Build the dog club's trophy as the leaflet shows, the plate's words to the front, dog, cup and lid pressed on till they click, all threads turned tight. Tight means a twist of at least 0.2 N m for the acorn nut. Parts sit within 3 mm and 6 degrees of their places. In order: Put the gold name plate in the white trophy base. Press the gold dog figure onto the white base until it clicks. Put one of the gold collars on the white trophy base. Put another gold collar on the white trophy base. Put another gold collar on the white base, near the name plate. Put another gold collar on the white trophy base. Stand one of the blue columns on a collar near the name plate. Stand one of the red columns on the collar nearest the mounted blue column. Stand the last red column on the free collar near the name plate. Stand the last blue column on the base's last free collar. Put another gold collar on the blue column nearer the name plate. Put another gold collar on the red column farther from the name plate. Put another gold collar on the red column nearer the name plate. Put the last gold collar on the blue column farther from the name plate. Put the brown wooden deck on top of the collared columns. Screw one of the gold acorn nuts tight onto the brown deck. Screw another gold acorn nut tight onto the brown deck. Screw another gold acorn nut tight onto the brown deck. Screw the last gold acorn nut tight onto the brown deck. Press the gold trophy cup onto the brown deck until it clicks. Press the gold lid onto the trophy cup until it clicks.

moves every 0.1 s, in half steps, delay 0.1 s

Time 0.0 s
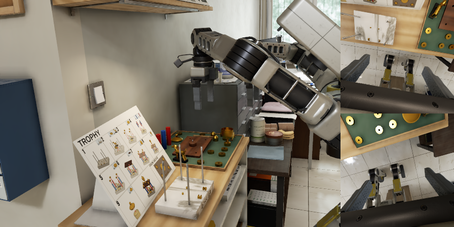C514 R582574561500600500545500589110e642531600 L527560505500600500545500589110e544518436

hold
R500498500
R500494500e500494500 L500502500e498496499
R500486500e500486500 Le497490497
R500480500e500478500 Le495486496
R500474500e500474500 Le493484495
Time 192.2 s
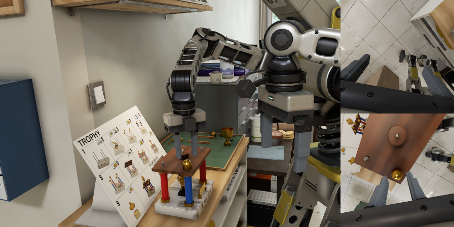C514 R508585462500600500594500533038e530508527 L550560389500600500482500598110e614522358

R516492575501466498500
R522510592501458498500
R525518600500452500500e507496597
R524522602500450500500e513498598
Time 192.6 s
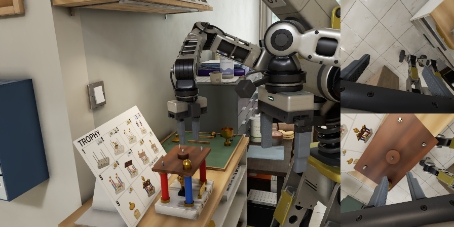C514 R511581477500600500583500555038e530504543 L550560389500600500482500598110e614522358

R524522602503452499500
R526522603503452499500
R525522605500452500500
R524520604500452500500
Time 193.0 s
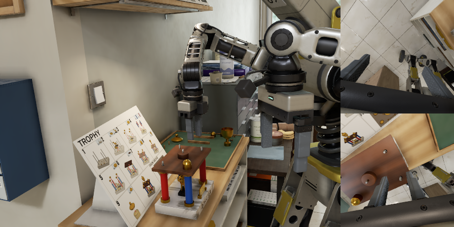C514 R517586499500600500557500582038e534505565 L550560389500600500482500598110e614522358

R524520602501450498503
R525522600503450499500e552546598
R525522600503452499500e561560597
R524522602501452498500e575564594
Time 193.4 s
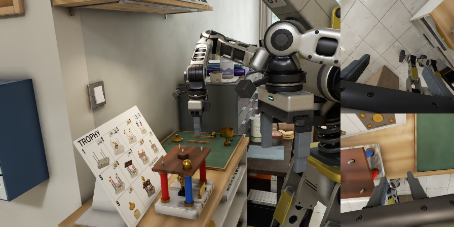C514 R523590522500600500523500597041e544513587 L550560389500600500482500598110e614522358

R524522604500450500500e590566587
R524522604502450501500e596566572
R526522603502452501500
R524522602503452499500
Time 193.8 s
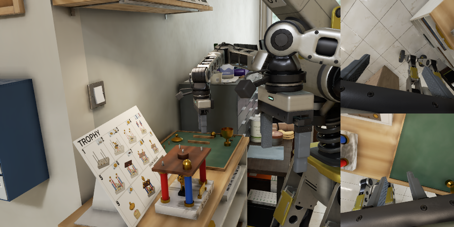C514 R528595544500600499486501599041e563528606 L550560389500600500482500598110e614522358

R524522604503452499500
R524522604502452501500
R524520604500450500500
R524520604503450499500e594546501
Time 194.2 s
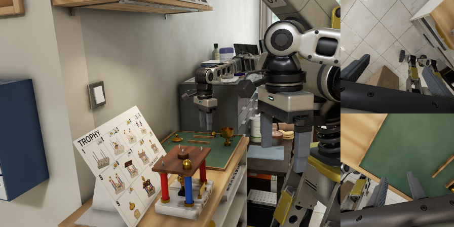C514 R534600567499600499452500588041e588540615 L550560389500600500482500598110e614522358

R524522604503450499500
R522522603500450500500
R523522606502452501500
R524522604502452501500e554514489
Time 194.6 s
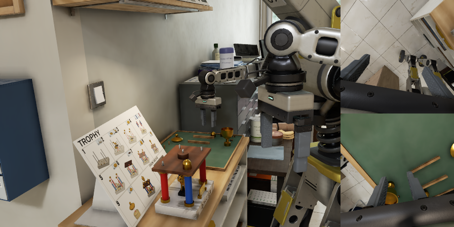C514 R539605589500600499423500564041e607548614 L550560389500600500482500598110e614521358

R524520604502450501500e540508490
R524520604502450501500e529504492
R522520597502452501500e519500495
R519518587500458500500e510498497
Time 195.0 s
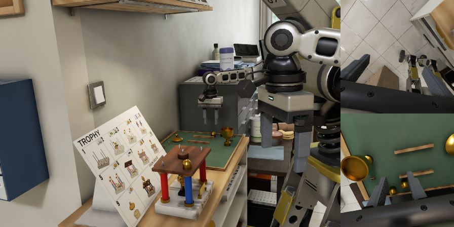C514 R545609612500600500405500532041e617550611 L550560389500600500482500598110e614522358

R515520566500468500500e500498500
R509524536502482501500
R503522514502492501500
hold
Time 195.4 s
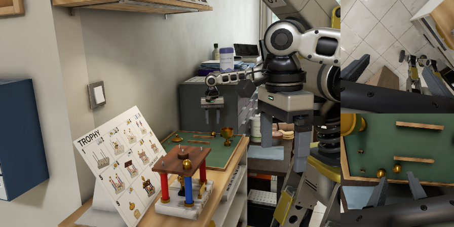C514 R548614626500600499400500508041e618550611 L550560389500600500482500598110e614522358

hold
hold
hold
hold
hold
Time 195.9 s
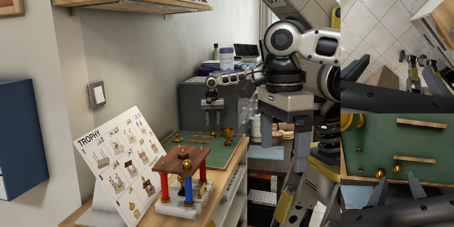C514 R548615627500600500400500507041e618550611 L550560389500600500482500598110e614522358

hold
R499500497
hold
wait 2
R501518503
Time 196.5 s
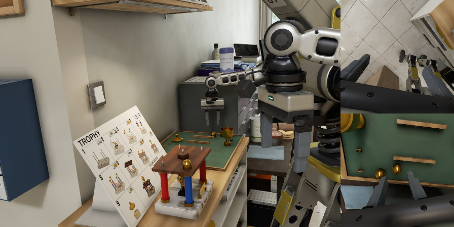C514 R548615626500600500400500507041e618550611 L550560389500600500482500598110e614522358

R501536503
R501552503e491508501
R500558500e487512501
R500550500e488506502
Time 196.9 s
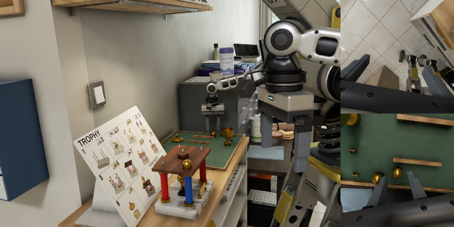C514 R549624627500600500400500507041e617550611 L550560389500600500482500598110e614522358

R500536500e488504502
R500518500e496502500
Re500500500
R500500500501500498500
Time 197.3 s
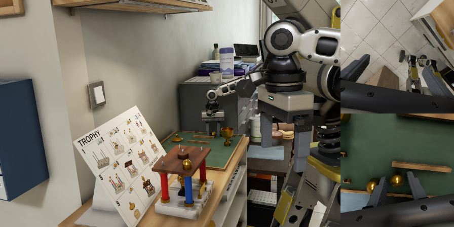C514 R548631627500600500400500507041e615551612 L550560389500600500482500598110e614522358

R500500500501500498477
hold
hold
hold
R501496498
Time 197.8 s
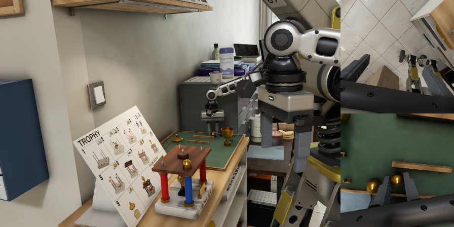C514 R548631627501600500400501507026e614551612 L550560389500600500482500598110e614522358

R501480498
R498462495500498500500
R492454477500490500500
R485456457500482500500e504498500
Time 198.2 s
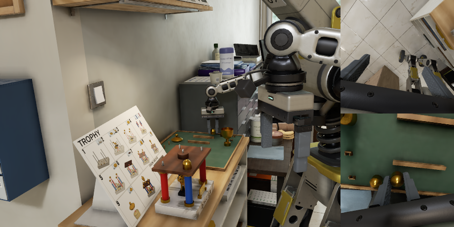C514 R548625626500600500400500506026e615550612 L550560389500600500482500598110e614522358

R477460437500472500500e493500502
R471462422500466500500e481494505
R467462414500462500500e473486509
R469462410498462499500e464486509
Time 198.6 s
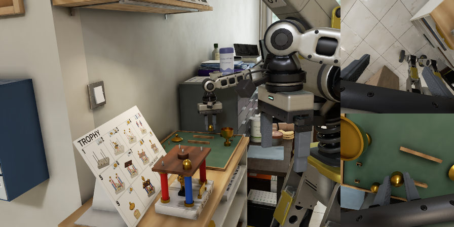C514 R543616611500600501401500484026e614549612 L550560389500600500482500598110e614522358

R469462410498462499500e458488509
R466460411500462500500e447486509
R468462412500462500500e441484507
R468462412498462499500
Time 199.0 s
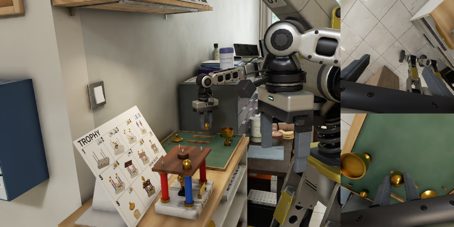C514 R535608592500600501410501456026e605546614 L550560389500600500482500598110e614522358

R467464414498462499500
R467466414500462500500
R466468411499462502500
R469470410497462501500
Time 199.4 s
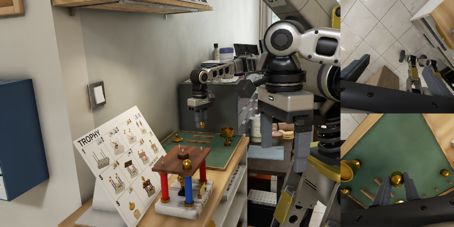C514 R528600572500600501427501432026e588540615 L550560389500600500482500598110e614521358

R468472412498462499500
R468474412500462500500
R468476412500462500500
R468478412498462499500
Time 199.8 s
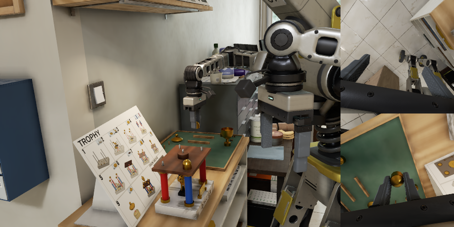C514 R521594553500600501450501414026e569531609 L550560389500600500482500598110e614521358

R465480413498462499500
R467484414500462500500e427466441
R468486412499462502500e431468434
R468486412499462502500e437472430
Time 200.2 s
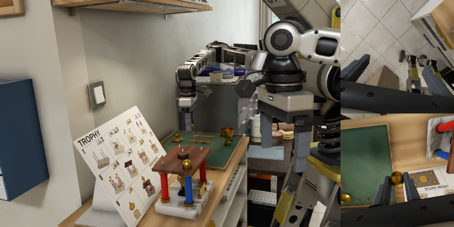C514 R514590534500600501477501403026e550524597 L550560389500600500482500598110e614522358

R468488412498462499500
R468490412498462499500
R468492412499462502500
R468494412499462502500
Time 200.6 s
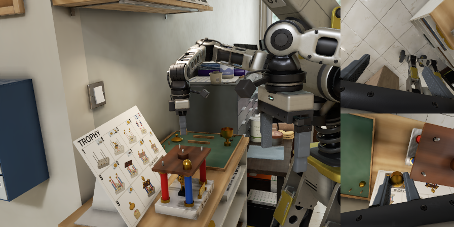C514 R507588514500600500506500400026e537519581 L550560389500600500482500598110e614522358

R468496412500462500500
R467498414500462500500e467500414
R467498414499462502500e474500414
R468496412497462501500e479504412
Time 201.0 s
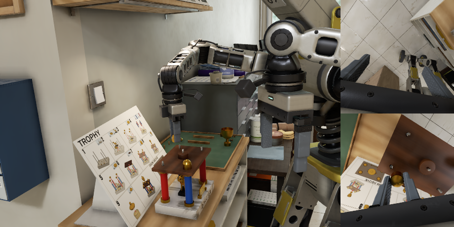C514 R499587495500600501534501406026e528520562 L550560389500600500482500598110e614522358

R468498412497462501500
R467498414499464502500
R470498424499466502500
R476500435500472500500
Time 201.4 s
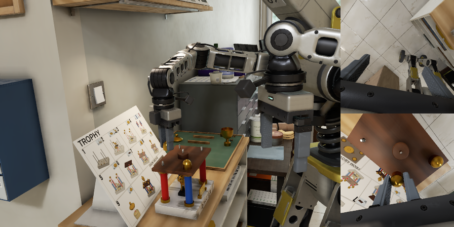C514 R492586476500600500559500419026e524522543 L550560389500600500482500598110e614522358

R484510459500482500500
R491518479499492502500
R496514494499498502500
hold
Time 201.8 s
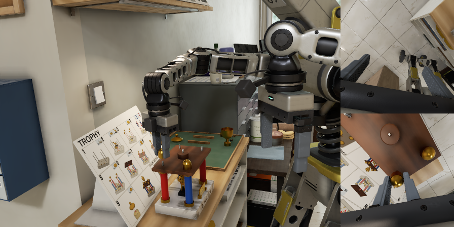C514 R490589468500600500568500427026e524526531 L550560389500600500482500598110e614522358

hold
R497510501
R498522499
R498526499
R500522500
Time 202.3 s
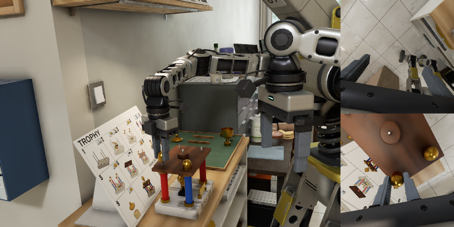C514 R489591468500600500568500427026e524527531 L550560389500600500482500598110e614522358

hold
hold
hold
hold
R497500501500544500504e501490496
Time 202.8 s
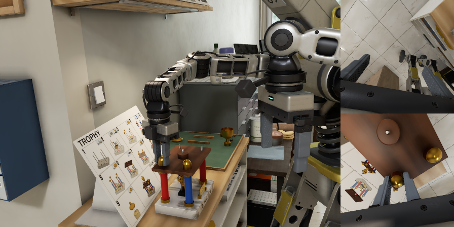C514 R489594468500600500568500427026e524529530 L550560389500600500482500598110e614522358

R497500501500590500500
R497500501500606500500
R497500501500608500500e501488496
R499500502502608501500
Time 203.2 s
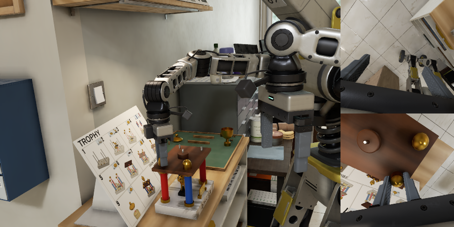C514 R489594468500600500523500403026e524528530 L551560389500600500482500598110e614522358

R499500502502608501500
R499500502500610500500e501492498
R499500502500608500500
R499500502500608500500
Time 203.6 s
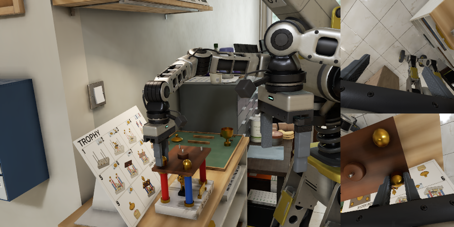C514 R489594468500600500444500417026e525526530 L550560389500600500482500598110e614522358

R499500502500608500500e501488496
R499500502502608501500
R499500502502608501500e503486493
R499500502500608500500
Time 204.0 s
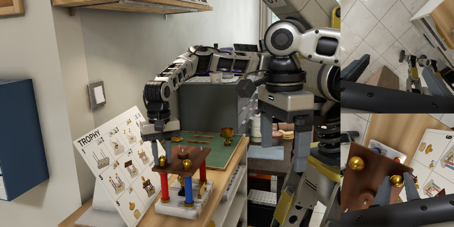C514 R490594469500600500401500483026e525524529 L551560389500600500482500598110e614522358

R499500502500608500500e502488494
R499500502500608500500
R500500500500606500500e505484493
R500500500500606500500
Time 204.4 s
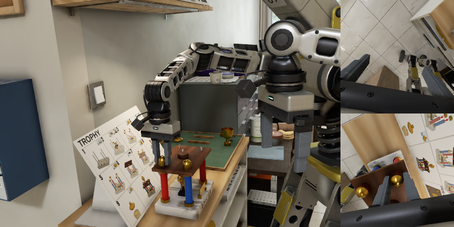C514 R490594468500600500420500560026e526521529 L551560389500600500482500598110e614522358

R498500499500608500500
R498500499500608500500e506486491
R497500501500608500500
R497500501500608500500
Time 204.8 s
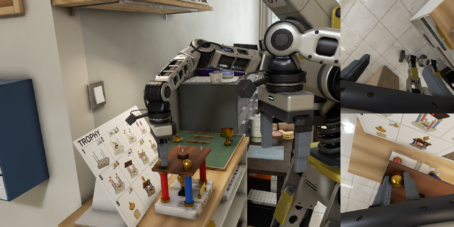C514 R490594468500600500488500599026e526518527 L551560389500600500482500598110e614522358

R497500501500608500500
R497500501500608500500
R497500501500608500500
R497500501502608501500e500504500
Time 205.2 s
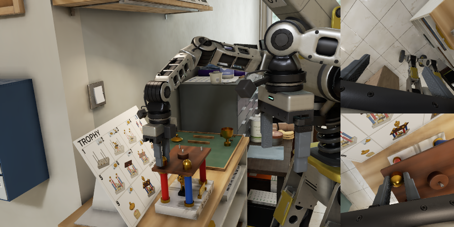C514 R490594468500600499564500577026e527517526 L551560389500600500482500598110e614522358

R497500501502608501500
R497500501500608500500
R497500501500592500510e506488491
R497500501500516500507
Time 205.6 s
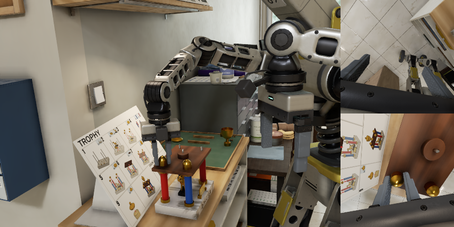C514 R490594468500600500600500507026e527517525 L550560389500600500482500598110e614522358

R499500502500434500500
R502502501500396500500e494510509
R502500501500390500500
R503500499500390500500
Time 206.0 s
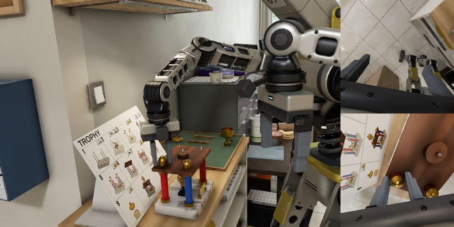C514 R489594468500600500594500533033e527517526 L550560389500600500482500598110e614522358

R502500501500390500500e495512507
R502500501500390500500
R500500500500390500500
R500500500500390500500e497510503
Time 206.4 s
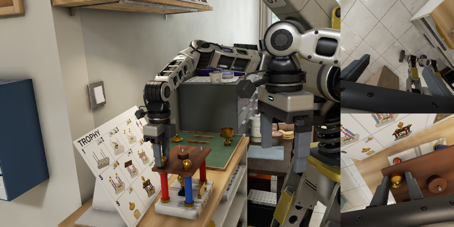C514 R490594468500600500539500592033e526520528 L550560389500600500482500598110e614522358

R499500502500388500500
R500500500500388500500
R499502502500390500500e498510506
R499500502500390500500
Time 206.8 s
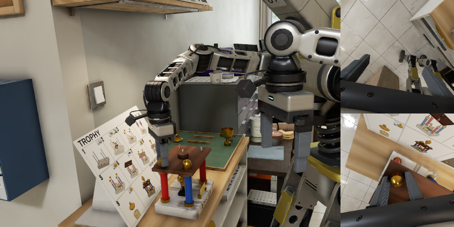C514 R490594468500600500458500591033e525523529 L550560389500600500482500598110e614522358

R500500500500390500500
R500500500500390500500e499506502
R497498501500390500500
R498498499500390500500
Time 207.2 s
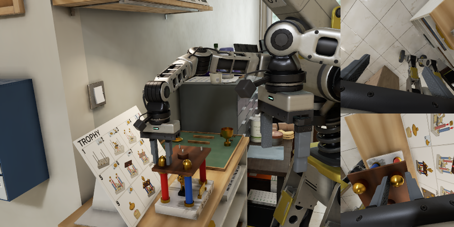C514 R489594469500600500405501530033e525525530 L550560389500600500482500598110e614522358

R498500499500390500500
R500502500500390500500e499508502
R500500500499388502500
R500500500499388502500e499500502
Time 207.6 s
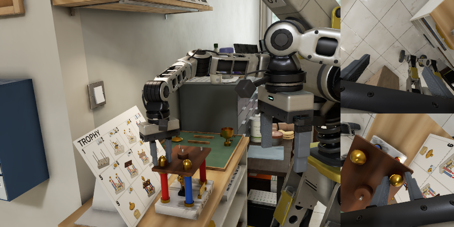C514 R489594469501600500413501450033e524527530 L550560389500600500482500598110e614522358

R498500499500390500500
R499500497500390500500
R501500498500390500500
R500500500500390500500e500502500
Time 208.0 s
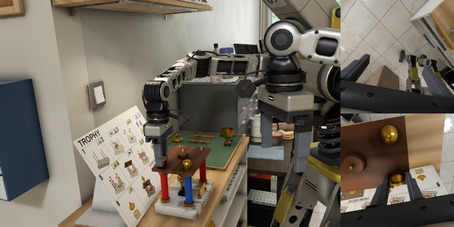C514 R489594468500600500480500402033e524529530 L550560389500600500482500598110e614522358

R500500500500390500500
R501500498500390500500
R501500498500396500500e499504497
R500500500500436500500
